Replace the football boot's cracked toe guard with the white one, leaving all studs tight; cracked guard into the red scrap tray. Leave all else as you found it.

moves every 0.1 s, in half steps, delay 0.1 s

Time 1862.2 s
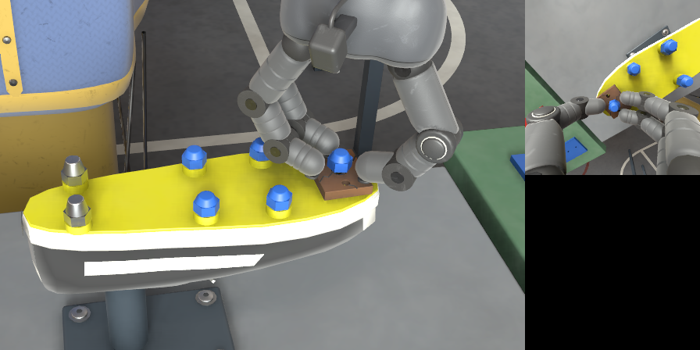C538 R521597381500600500411500545019t500479659i515520660m485520660e417464396

Rt500504500i500495500m500495500
Ri500495500m500495500
Rt500498500i500495500m500495500
Ri500495500m500494500
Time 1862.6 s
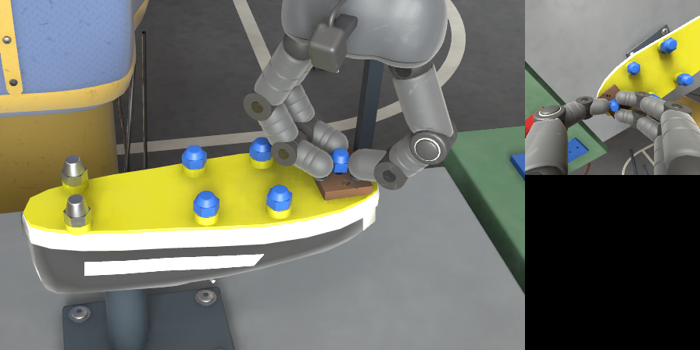C538 R521597381500600500411500545006t500484659i515512660m485513661e417464396

Ri500501500m500494499
Rt500502499i500499499m500499498
R502498501500498500500t500505498i500498498m500498497
R502498501500496500500t500506497i500496498m500497497
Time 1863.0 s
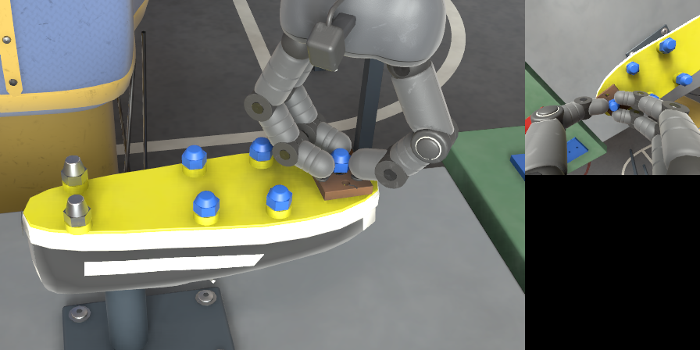C538 R520597381500600500411500545006t500483659i515512660m485511661e417464396

R500498503500496500500t500503499i500498499m500498499
Rt500499500i500499500m500499500
R499496502500498500500t500498500i500501500m500501500
Rt500496500i500503500m500502500
